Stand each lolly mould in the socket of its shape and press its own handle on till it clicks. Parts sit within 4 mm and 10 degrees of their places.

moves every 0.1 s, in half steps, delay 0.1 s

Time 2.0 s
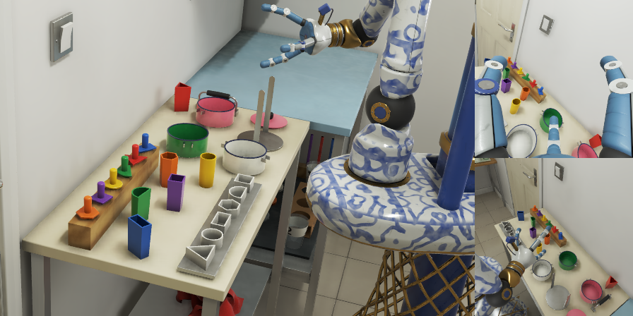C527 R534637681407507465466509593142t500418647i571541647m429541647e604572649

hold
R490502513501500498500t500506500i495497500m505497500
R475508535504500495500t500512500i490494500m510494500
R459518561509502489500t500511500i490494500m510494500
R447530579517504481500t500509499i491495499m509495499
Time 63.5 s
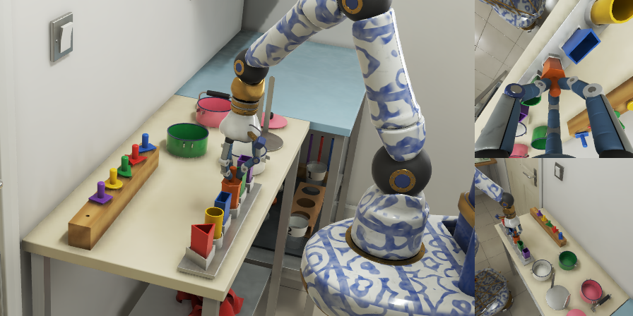C527 R516694615494600500400494506010t500487646i513508646m491505646e563578572

R500520500t501514493i483486489m515493491
R500520500i482489490m516491490
hold
R500512500
R500504500
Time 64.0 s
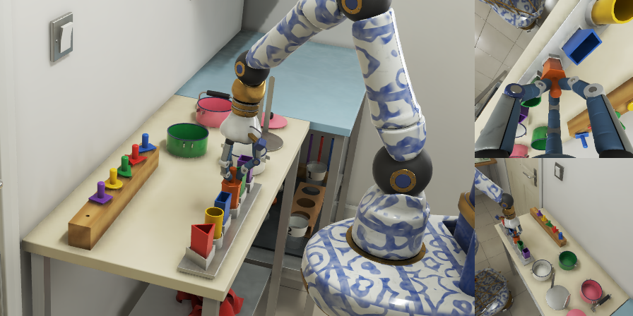C527 R516694615494600500400494506009t500488646i513509646m491506645e563578572

R500496500
R500488500
R500482500
R500480500t500510495i487491493m511494494
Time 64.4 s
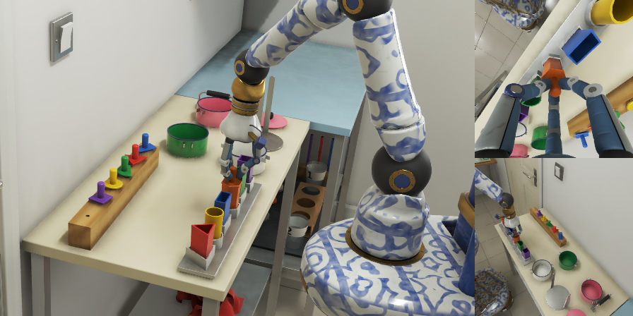C527 R516693615494600500400494506010t500488646i513509646m490505646e565578571

R500488500
hold
Rm512493493
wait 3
R500514500t500505498i493495497m506497497
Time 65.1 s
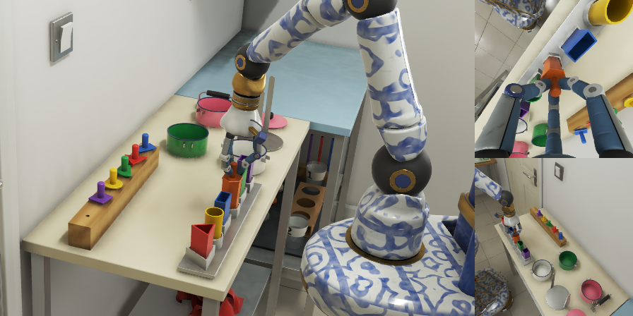C527 R516691615494600500400494506010t500487646i513509647m490506646e566577571

R500526500t500501500i499500500m501500500
R499520502t500499500i501500500m499500500
R499506502t500499500i501501500m499501500
R500500500t500498499i502501499m498501499
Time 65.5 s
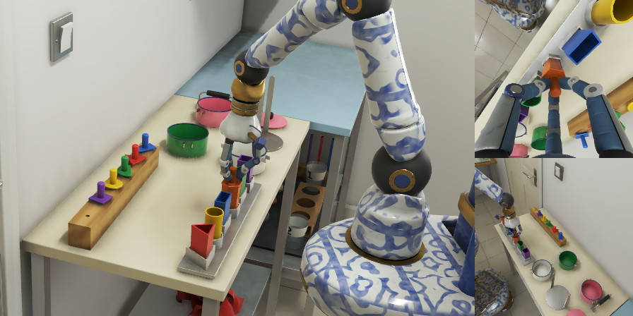C527 R516694615494600500400494506013t500486647i514510647m489506646e564578572

R498498499t500497500i502501500m497502500
R500496500t500490499i508504499m492505500
R500492500t500489500i508504500m490506501
R499472502i506502500
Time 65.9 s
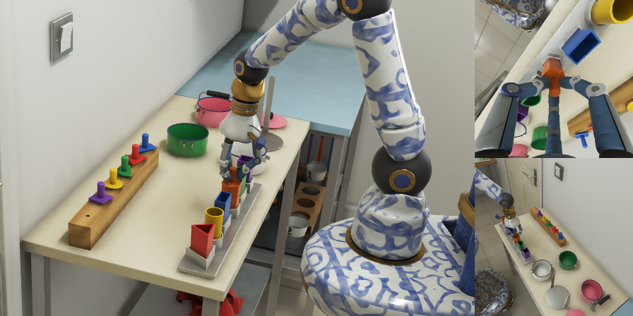C527 R516693615494600500400494506024t500480646i519512646m484509646e564578572

R492452507500502500500
R464444530500508500500m497501500
R435448556502512501500
R415468576505518502500e430532514
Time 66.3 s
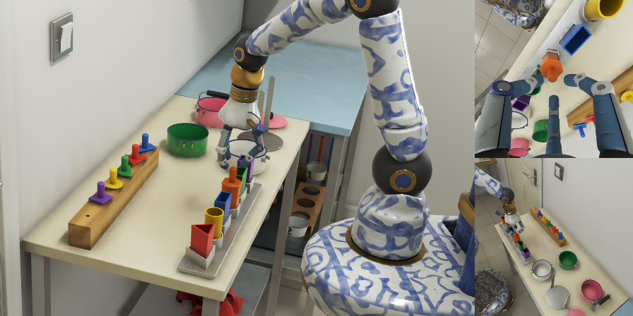C527 R511684619494600500401494510036t500473647i523513647m478513647e563578572

R408488583506524505500
R403504584506526505500
R404512586506526505500
R407516585507526508500
